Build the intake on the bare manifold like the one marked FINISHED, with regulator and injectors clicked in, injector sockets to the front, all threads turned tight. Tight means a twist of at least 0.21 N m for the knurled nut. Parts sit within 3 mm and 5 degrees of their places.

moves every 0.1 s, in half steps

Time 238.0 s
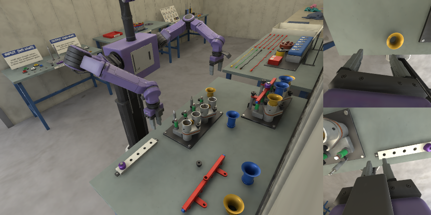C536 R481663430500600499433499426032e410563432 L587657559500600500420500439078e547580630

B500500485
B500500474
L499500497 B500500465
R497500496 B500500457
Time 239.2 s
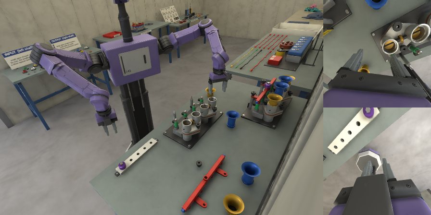C536 R418663424499600500406499465032e359563456 L573657489500600500401500483078e569580574

B500500412
B500500412
B500500413
B500500415
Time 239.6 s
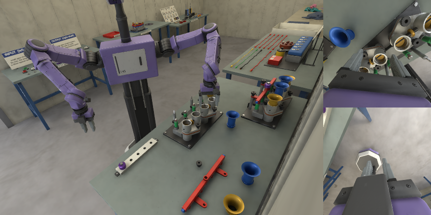C536 R386663432499600500401499489032e337563478 L552657457500600500400500508078e570580541

B500500418
B500500422
B500500427
B500500432
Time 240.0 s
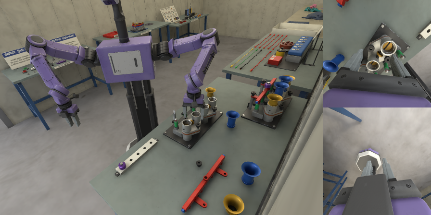C536 R364663444499600500400499509032e323563502 L531657437500600500404500527078e563580511

B500500439
B500500446
L502500501 B500500454
R503498499 B500500462
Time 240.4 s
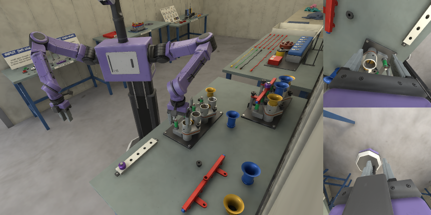C536 R346663459499600500403500526032e316563521 L509657422500600500410500543078e555580491

L504500502 B500500471
B500500481
B500500490
R503500499 L504500502 B503500497
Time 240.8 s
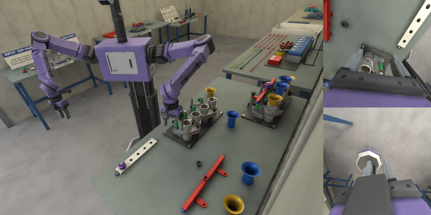C536 R341663463499600500405499530032e314563529 L503657419500600500412500548078e551580485

B511500500
L501500498 B522500501
B534500501
B544500500
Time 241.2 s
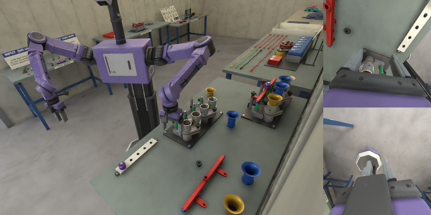C536 R340663454499600499405499530032e313563521 L501657410500600500412500548078e549580477

B553500500
B560500500
B565500500
B569500500
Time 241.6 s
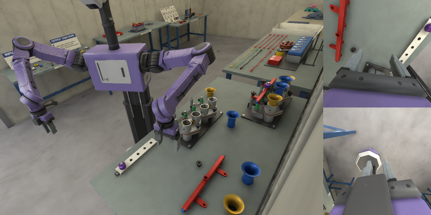C536 R334663429499600500405499530032e308563498 L496657385500600500412500548078e544580454

B571500500
B571500501
B569500500
B565500500
